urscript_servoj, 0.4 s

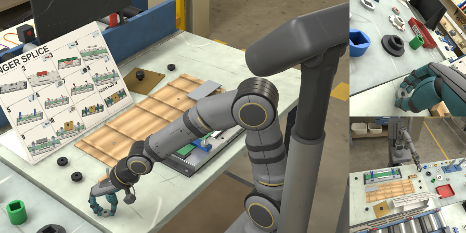R joints -1 6 25 127 -6 11 4, 432 188 7, 0 0 -100, 90 44 0, 19, tips 12 23 105, 20 54 105, 5 55 105. Torso joints 427. Base. Camera -304 761 953, 53 -62 -58, -77 -64 -2
servoj([-0.0100, 0.1055, 0.4282, 2.2167, -0.1099, 0.1850, 0.0670])
rq_move(196)
set_thumb([0.012, 0.023, 0.105])
set_index([0.020, 0.054, 0.105])
set_middle([0.005, 0.055, 0.105])
set_torso([0.427])
set_base([0.000, 0.000, 0.0000])

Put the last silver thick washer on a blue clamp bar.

servoj([0.0381, 0.0655, 0.4664, 2.2047, -0.0181, 0.2326, -0.0225])
rq_move(248)
set_thumb([0.013, 0.036, 0.102])
set_index([0.020, 0.051, 0.105])
set_middle([0.005, 0.049, 0.104])
